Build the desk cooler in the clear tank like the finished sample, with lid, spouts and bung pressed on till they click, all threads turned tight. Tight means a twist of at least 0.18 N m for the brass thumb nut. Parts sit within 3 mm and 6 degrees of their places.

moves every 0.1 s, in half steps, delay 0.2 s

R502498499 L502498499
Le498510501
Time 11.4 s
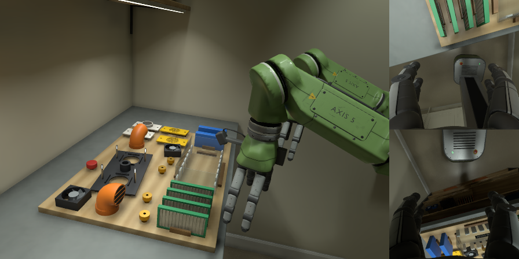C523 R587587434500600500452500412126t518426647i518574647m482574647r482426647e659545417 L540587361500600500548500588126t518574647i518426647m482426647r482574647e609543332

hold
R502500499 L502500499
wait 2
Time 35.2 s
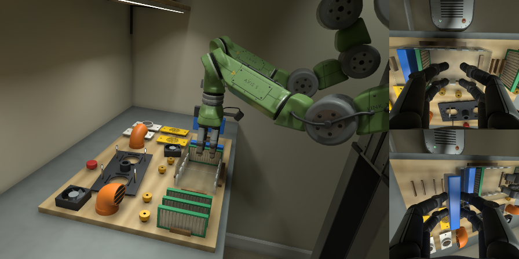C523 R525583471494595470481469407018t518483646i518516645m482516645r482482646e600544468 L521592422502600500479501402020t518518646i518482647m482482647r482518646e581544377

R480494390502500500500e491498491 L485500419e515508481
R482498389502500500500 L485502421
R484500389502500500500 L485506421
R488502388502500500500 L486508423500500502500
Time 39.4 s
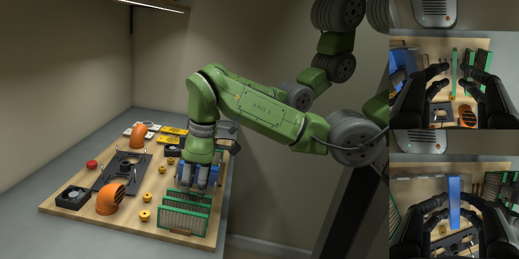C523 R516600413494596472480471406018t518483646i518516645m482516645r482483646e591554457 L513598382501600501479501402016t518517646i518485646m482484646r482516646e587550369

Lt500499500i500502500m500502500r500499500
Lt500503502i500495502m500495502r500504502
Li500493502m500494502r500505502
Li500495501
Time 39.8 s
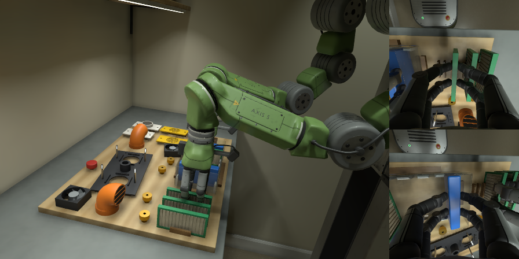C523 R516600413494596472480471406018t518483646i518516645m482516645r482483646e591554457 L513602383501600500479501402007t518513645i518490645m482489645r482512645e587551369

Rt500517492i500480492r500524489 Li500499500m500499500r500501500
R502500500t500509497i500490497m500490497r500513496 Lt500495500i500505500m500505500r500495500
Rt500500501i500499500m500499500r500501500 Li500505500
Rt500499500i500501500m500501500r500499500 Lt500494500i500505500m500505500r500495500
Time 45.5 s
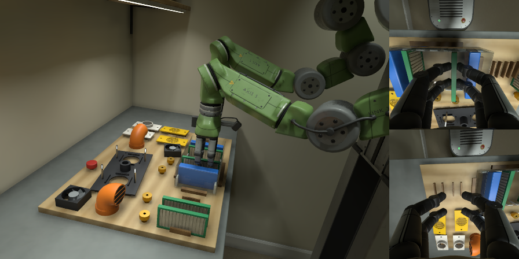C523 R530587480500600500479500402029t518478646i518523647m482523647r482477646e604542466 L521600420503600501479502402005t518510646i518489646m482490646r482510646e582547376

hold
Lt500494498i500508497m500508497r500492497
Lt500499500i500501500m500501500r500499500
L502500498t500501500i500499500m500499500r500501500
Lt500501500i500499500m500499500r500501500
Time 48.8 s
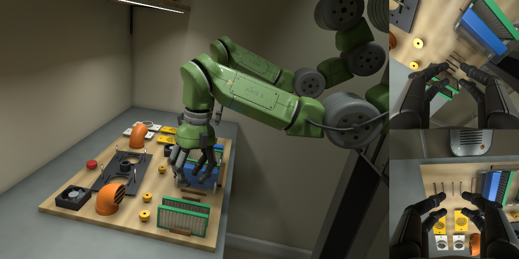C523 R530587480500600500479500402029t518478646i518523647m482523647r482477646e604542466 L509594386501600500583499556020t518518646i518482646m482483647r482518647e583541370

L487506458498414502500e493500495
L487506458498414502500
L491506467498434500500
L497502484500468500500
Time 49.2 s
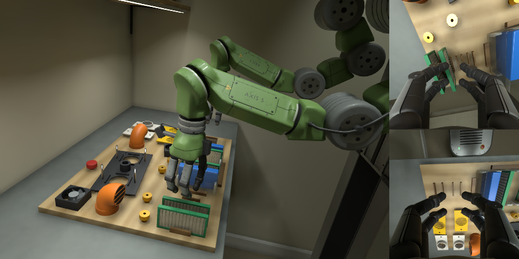C523 R530587480500600500479500402029t518478646i518523647m482523647r482477646e604542466 L506595378501600500541500591020t518518646i518482646m482483647r482518647e582541369

hold
hold
hold
L500510502498500502500i500501500m500502500r500498500
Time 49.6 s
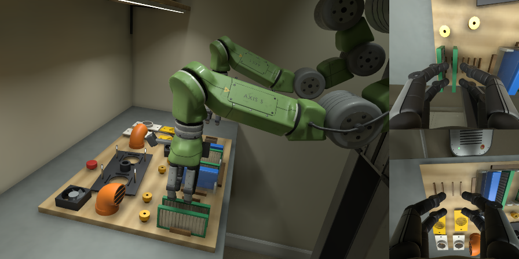C523 R530587480500600500479500402029t518478646i518523647m482523647r482477646e604542466 L506596375501600500520500598020t518518646i518482646m482483647r482518647e582540369

L499522504t500496499i500506498m500507498r500493498
L499528504500502502500t500499500i500502500m500502500r500498500
L500526502t500498500i500503499m500504499r500497499
L502514500t500494498i500508497m500508497r500492497
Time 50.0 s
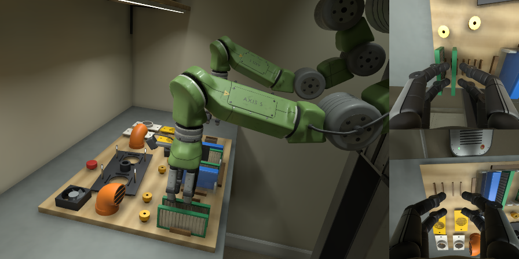C523 R530587480500600500479500402029t518478646i518523647m482523647r482477646e604542466 L505599375500600499520501598015t518516646i518485646m482486646r482514646e582541369

Lt500499500i500501500m500501500r500499500
Lt500501501i500497502m500496501r500503501
Lt500503502i500495503m500495502r500504502
Lt500499501i500500501m500501501r500500501
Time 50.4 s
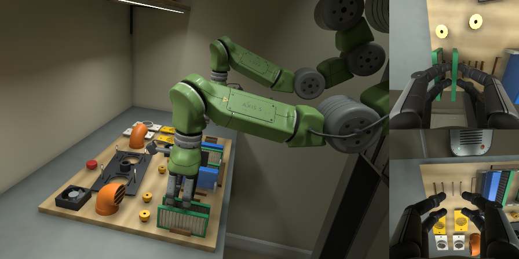C523 R530587480500600500479500402029t518478646i518523647m482523647r482477646e604542466 L505602375500600499520501598012t518514646i518487645m482487646r482513646e582543369

Lt500495500i500505500m500504500r500496500
Lt500494500m500506500r500495500
Lt500494500i500505500m500506500r500495500
L502500500t500498499i500503499m500503499r500497499
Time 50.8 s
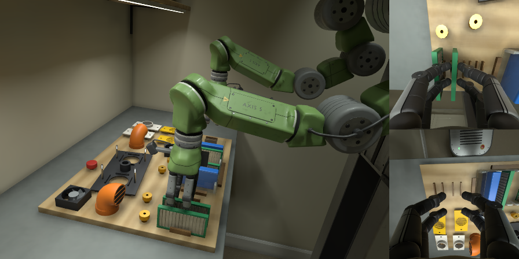C523 R530587480500600500479500402029t518478646i518523647m482523647r482477646e604542466 L505602375500600499521501598009t518512647i518488647m482488647r482513647e582543369

Lt500494497i500510496m500510495r500491496
Lt500490495i500516493m500516492r500486493
Lt500488494i500517492m500517492r500484492
hold
Lt500489495
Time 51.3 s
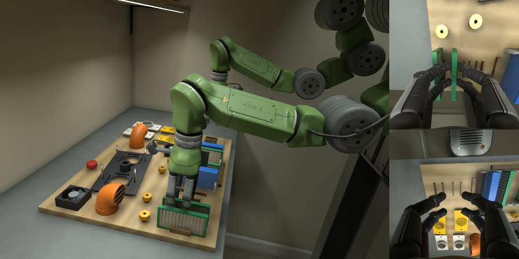C523 R530587480500600500479500402029t518478646i518523647m482523647r482477646e604542466 L505602375500600499521501598006t518511647i518489647m482490647r482511646e582543369

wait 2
L502494500
L502472502
L503446506500506500500
L509430521500530502500e498488502
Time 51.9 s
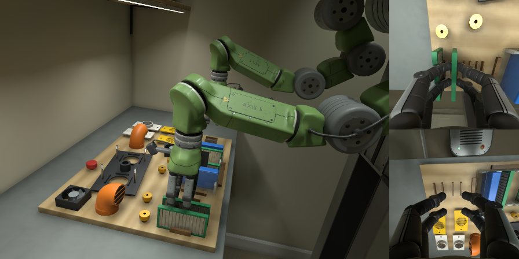C523 R530587480500600500479500402029t518478646i518523647m482523647r482477646e604542466 L505601375500600499521501598005t518510646i518490647m482490647r482510646e582542369

L516426536500556502500
L520438549500576502500
L521452557498586500500
L522468561498590500500
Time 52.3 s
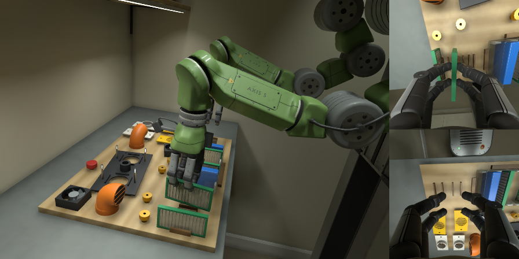C523 R530587480500600500479500402029t518478646i518523647m482523647r482477646e604543466 L507589379498600500540501592005t518510646i518490647m482490647r482510646e583540369

L520476562498590502500
L522482559498590502500
L522486559498590502500
L522488559498590502500
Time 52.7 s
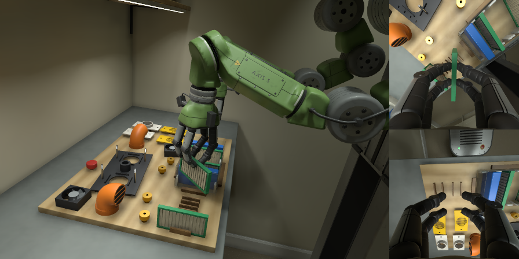C523 R530587480500600500479500402029t518478646i518523647m482523647r482477646e603543466 L510581392496600500587504550005t518510646i518490647m482490647r482510646e584538370

L522492561496590503500
L522494559496590503500
L522496559496588503500
L522498559496588503500
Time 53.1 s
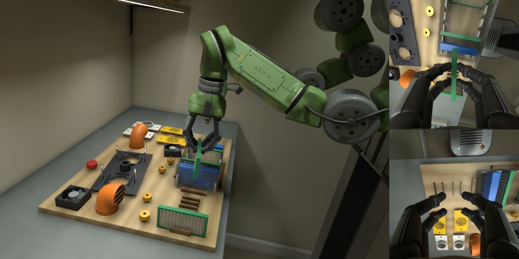C523 R530587480500600500479500402029t518478646i518523647m482523647r482477646e604543466 L515578406494600500597506478005t518510646i518490647m482490647r482510646e584540373

L522500559494590503500
L522500559495590505500
L522502559495590505500e496502515
L522504559494590503500
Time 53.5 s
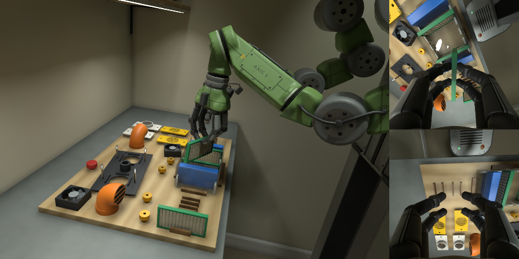C523 R530587480500600500479500402029t518478646i518523647m482523647r482477646e604543466 L519578417492600501569506428005t518510646i518490647m482490647r482510646e583542375

L521508557494588503500
L520512551495580505500
L517514544495566505500
L510510527496540503500
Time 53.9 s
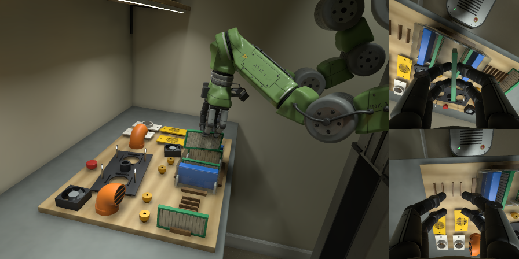C523 R530587480500600500479500402029t518478646i518523647m482523647r482477646e604542466 L523579430491600502511503401005t518510646i518490647m482490647r482510646e581543379

hold
hold
hold
hold
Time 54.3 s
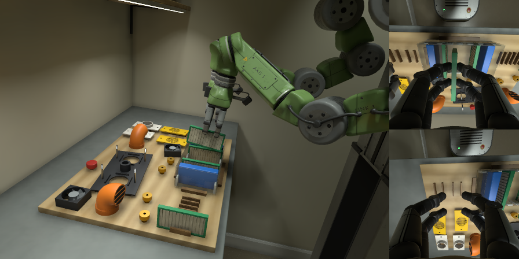C523 R530587480500600500479500402029t518478646i518523647m482523647r482477646e604542466 L525581436489599502479500402005t518510646i518490647m482490647r482510646e580546382

L505498495501500496500
L505498495503502493500
L503498495
hold
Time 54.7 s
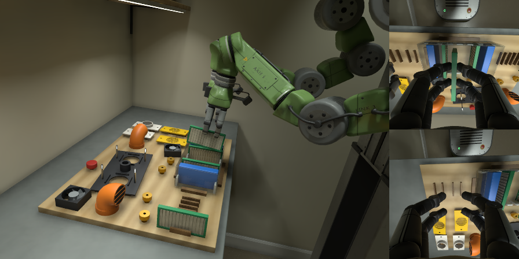C523 R530587480500600500479500402029t518478646i518523647m482523647r482477646e604542466 L525581436490599503479501402005t518510646i518490647m482490647r482510646e580546381

hold
hold
L504500499500500498500
L504504501
L502508500
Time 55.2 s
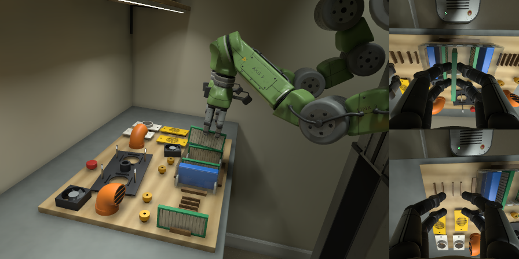C523 R530587480500600500479500402029t518478646i518523647m482523647r482477646e604542466 L525581435492600504479502402005t518510646i518490647m482490647r482510646e580545381

L502512500
L506510499
L508510499
L506512497498500498500
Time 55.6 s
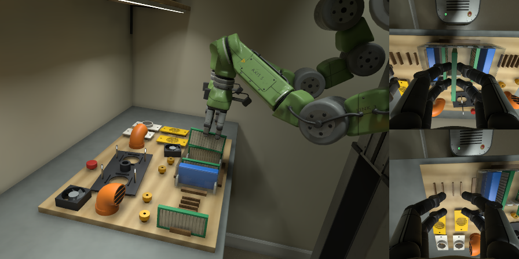C523 R530587480500600500479500402029t518478646i518523647m482523647r482477646e604542466 L526583436493600503479502402005t518510646i518490647m482490647r482510646e580546381

L502516498497500494500
L498520500498500490500i500517491r500486494
L496526501498500486500
L496526499498500486500
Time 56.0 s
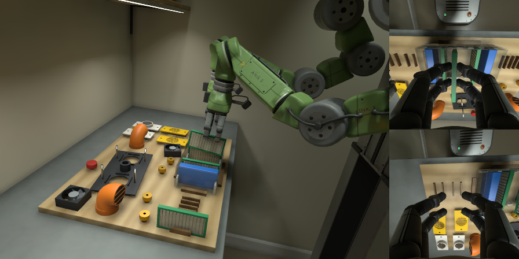C523 R530587480500600500479500402029t518478646i518523647m482523647r482477646e604542466 L526586436494600503479501402005t518510646i518490647m482490646r482510646e580547381

L500524498498500490500
L502522498499500494500
L504520497
L504514497
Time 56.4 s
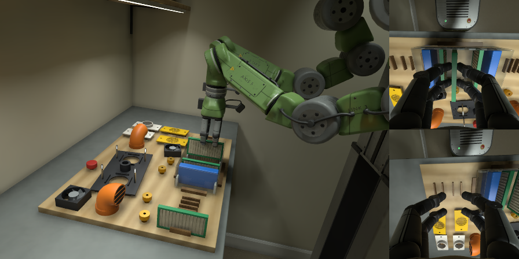C523 R530587480500600500479500402029t518478646i518523647m482523647r482477646e604542466 L524591436502600501479502402005t518510646i518490646m482490646r482511646e577546383

hold
hold
hold
L504514497
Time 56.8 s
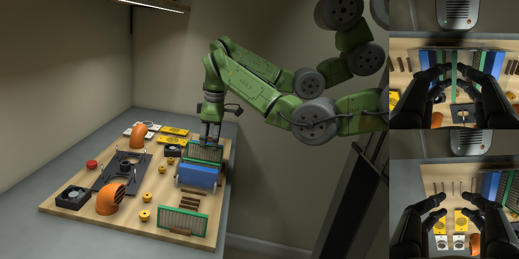C523 R530587480500600500479500402029t518478646i518523647m482523647r482477646e604542466 L524593436503600501479502402005t518510646i518490646m482490646r482511646e577547383

L504526497
L504532497
L504530497
L504518497
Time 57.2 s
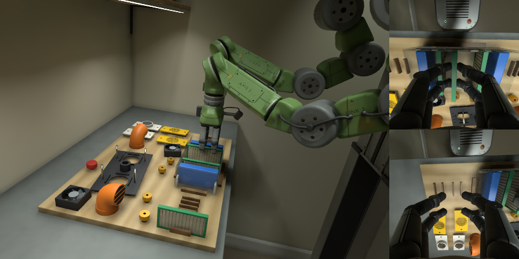C523 R530587480500600500479500402029t518478646i518523647m482523647r482477646e604542466 L524597436503600501479502402005t518510646i518490646m482490646r482511646e577549383

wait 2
Lt500492497i500513495m500512495r500489496
Lt500497499i500504499m500504499r500496499
Lt500501500i500499500m500499500r500501500
Lm500499500
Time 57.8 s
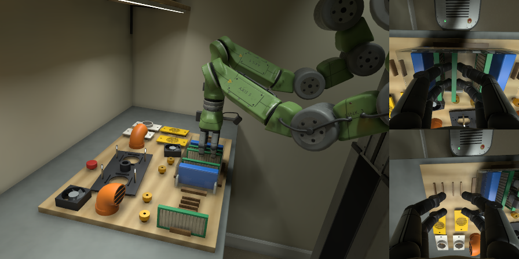C523 R530587480500600500479500402029t518478646i518523647m482523647r482477646e604542466 L524600436503600501479502402006t518511647i518489647m482490647r482511646e577550383

Lt500502499i500499499m500499499r500502499
Lt500502500i500498500m500498500r500502500
Lt500505500i500495500m500494500r500505500
Li500495500
hold
L502500500
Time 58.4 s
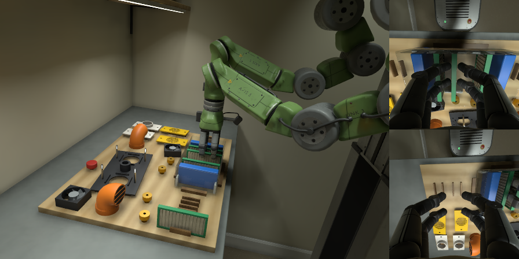C523 R530587480500600500479500402029t518478646i518523647m482523647r482477646e604542466 L525600436504600501479502402013t518515647i518486647m482486647r482515646e577550383

Lt500501500
hold
L502496500m500497501
L502482498
L499468494500494500500
L494466475498468500500m500499500
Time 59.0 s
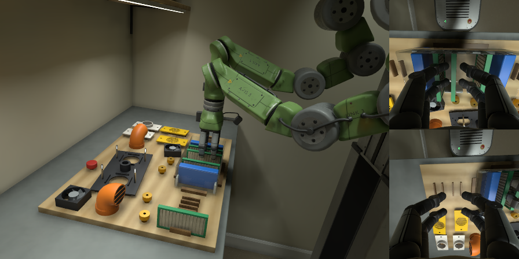C523 R530587480500600500479500402029t518478646i518523647m482523647r482477646e604542466 L525600436504600501479502402020t518518647i518482646m482483646r482518646e577550383

L488474453496440501500m500501500e507490483
L484482438496422501500
L481488430498414500500
L480492428498412500500
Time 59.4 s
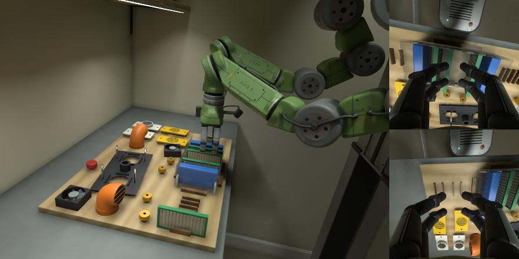C523 R530587480500600500479500402029t518478646i518523647m482523647r482477646e604542466 L523594431503600501501501400020t518518647i518482646m482481647r482518646e578547381

L481494430496410501500
L483496430496410501500
L483498430496410501500
L481500430496410501500
